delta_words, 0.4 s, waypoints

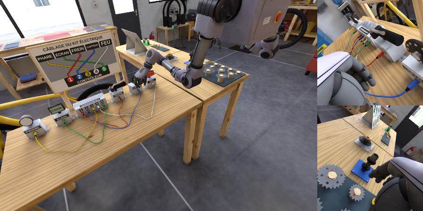R 454 458 1296, -2 100 -2, -57 0 82, 96, tips 15 -12 123, 26 106 124, 5 106 125, -16 106 122, -40 102 103. L -163 545 918, 0 100 2, 89 -1 46, 30, tips 15 -24 124, 22 -70 126, 5 -69 126, -11 -40 66, -27 -37 60. Base. Camera 672, -5 63 77, 100 7 0

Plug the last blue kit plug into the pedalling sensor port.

R right 0 tipaway 0t500500500i500500500m500500500r500500500l500500500 L right 41 up 67 near 60 cw 12 open 1t500500500i500500500m500500500r500500500l500500500 B500500500
